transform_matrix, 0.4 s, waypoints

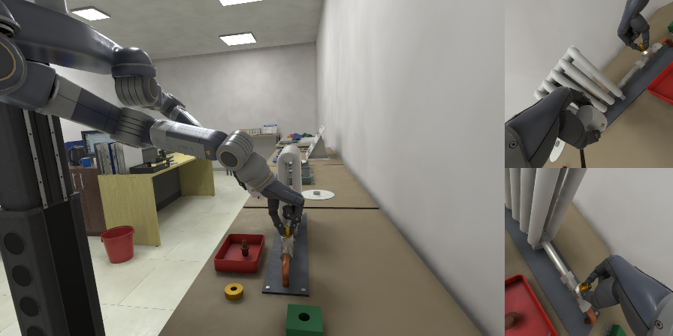R 540 51 102, 1 0 -100, 90 43 0, 1, tips 14 36 124, 16 59 126, 7 45 63, -10 43 56, -22 42 51. L 411 303 151, 33 9 -94, -93 19 -31, 40, tips 15 -19 125, 24 -74 126, 7 -74 125, -10 -43 56, -22 -42 51. Base. Camera 588 -560 375, -19 96 -19, 98 19 -6
right matrix: -0.427 0.904 0.006 0.540 0.904 0.427 -0.003 0.051 -0.005 0.004 -1.000 0.102; gripper: 0.001; thumb: 0.014 0.036 0.124; index: 0.016 0.059 0.126; middle: 0.007 0.045 0.063; ring: -0.010 0.043 0.056; little: -0.022 0.042 0.051
left matrix: -0.148 -0.934 0.326 0.411 -0.979 0.186 0.086 0.303 -0.141 -0.307 -0.941 0.151; gripper: 0.040; thumb: 0.015 -0.019 0.125; index: 0.024 -0.074 0.126; middle: 0.007 -0.074 0.125; ring: -0.010 -0.043 0.056; little: -0.022 -0.042 0.051
base: 0.000 0.000 0.000

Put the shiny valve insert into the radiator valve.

right matrix: -0.428 0.904 0.004 0.539 0.904 0.428 -0.003 0.052 -0.004 0.002 -1.000 0.102; gripper: 0.007; thumb: 0.014 0.031 0.124; index: 0.015 0.064 0.126; little: -0.021 0.042 0.051
left matrix: -0.148 -0.933 0.326 0.411 -0.979 0.186 0.086 0.303 -0.141 -0.307 -0.941 0.151; gripper: 0.025; thumb: 0.017 -0.046 0.118; index: 0.021 -0.060 0.123; middle: 0.006 -0.062 0.122; ring: -0.011 -0.042 0.056; little: -0.021 -0.041 0.052
